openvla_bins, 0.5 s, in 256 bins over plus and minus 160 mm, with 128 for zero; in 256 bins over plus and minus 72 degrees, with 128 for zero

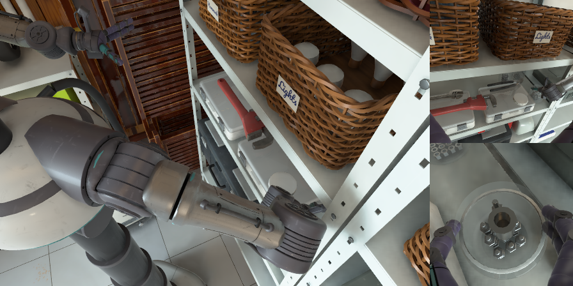R 276 203 747, 80 40 46, -5 79 -61, 68, tips 0 -41 96, 8 38 97, -8 39 97. L -171 -211 616, 100 -1 5, 4 77 -64, 83, tips 0 73 79, 8 -73 80, -8 -73 80. Camera 801, -3 -61 -79

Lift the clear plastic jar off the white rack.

125 120 117 128 128 128 148 128 151 124 128 110 125 128 110 126 128 128 128 128 128 128 255 128 128 128 128 128 128 128 128 128
